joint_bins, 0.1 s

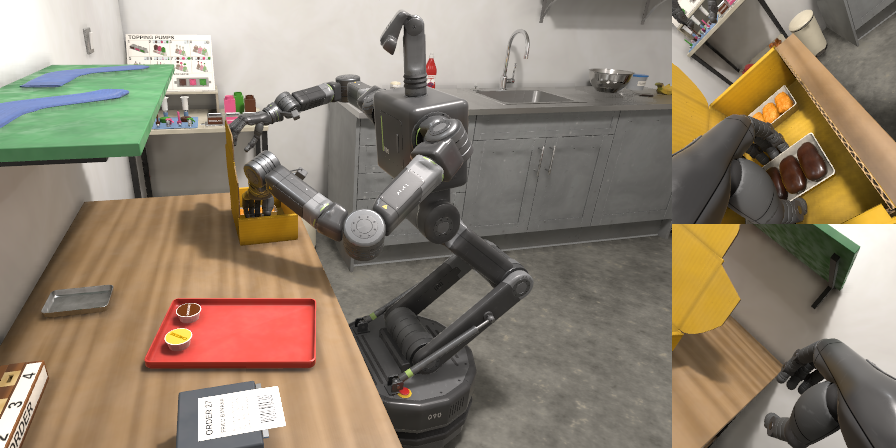R joints 57 94 -54 124 54 -19 37, 496 -335 152, 50 18 -85, 80 28 53, 36, tips 15 21 124, 21 72 125, 4 73 125, -13 73 121, -28 75 109. L joints 63 24 -51 93 79 -82 -36, 482 24 23, 0 0 -100, 1 100 0, 56, tips 15 -12 124, 21 -82 126, 4 -82 125, -12 -82 122, -28 -79 109. Torso joints 206. Base. Camera 668 1261 595, -28 -87 -42, -96 29 2

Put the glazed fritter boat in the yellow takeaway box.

128 128 128 128 128 128 128 97 128 128 128 128 128 128 128 128 128 128 128 128 128 128 128 128 128 128 128 128 128 128 171 128 129 128 128 127 128 128 127 128 128 127 128 128 126 128 128 128 128 128
